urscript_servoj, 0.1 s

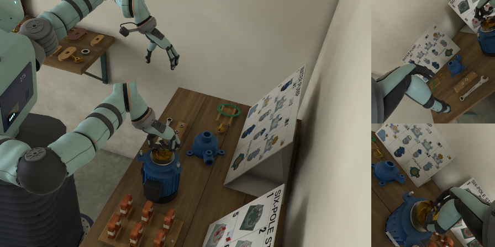R joints 102 49 -77 104 94 -98 113, 549 -65 179, 0 0 -100, 100 -5 0, 12, tips 14 22 91, 14 57 91, 6 36 62. L joints 98 87 -63 121 111 -89 78, 482 238 266, 0 1 -100, -99 14 0, 72, tips 13 3 104, 20 -82 105, 5 -82 105. Torso joints 228. Base. Camera 654 -786 938, -5 74 -67, 99 14 8
servoj([1.7823, 0.8581, -1.3419, 1.8105, 1.6442, -1.7032, 1.9641]) # right
rq_move(218) # right
set_thumb([0.014, 0.022, 0.091]) # right
set_index([0.014, 0.057, 0.091]) # right
set_middle([0.006, 0.036, 0.062]) # right
servoj([1.7032, 1.5258, -1.1000, 2.1074, 1.9372, -1.5558, 1.3657]) # left
rq_move(27) # left
set_thumb([0.013, 0.003, 0.104]) # left
set_index([0.020, -0.082, 0.105]) # left
set_middle([0.005, -0.082, 0.105]) # left
set_torso([0.228])
set_base([0.000, 0.000, 0.0000])

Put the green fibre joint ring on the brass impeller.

servoj([1.7899, 0.8607, -1.3387, 1.8066, 1.6551, -1.7068, 1.9589]) # right
rq_move(220) # right
set_thumb([0.013, 0.022, 0.091]) # right
set_index([0.014, 0.056, 0.092]) # right
set_middle([0.006, 0.036, 0.063]) # right
set_base([0.000, 0.000, -0.0001])
